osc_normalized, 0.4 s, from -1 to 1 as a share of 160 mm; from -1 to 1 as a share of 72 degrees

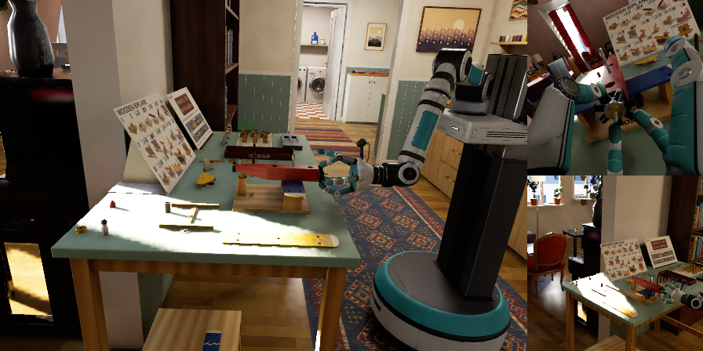R 710 438 93, 100 -1 -2, -3 -24 -97, 49, tips 0 -32 146, 89 -29 145, 19 27 146, -20 26 146, -90 -29 145. Base. Camera 911 1486 455, -2 -94 -34, -100 0 4

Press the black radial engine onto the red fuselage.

[0.034, 0.002, -0.004, 0.000, 0.000, 0.000, 0.57, 0.000, 0.000, 0.000, 0.000, 0.000, 0.000, 0.000, 0.000, 0.000, 0.000, 0.000, 0.000, 0.000, 0.000, 0.000, 0.000, 0.000, 0.000]
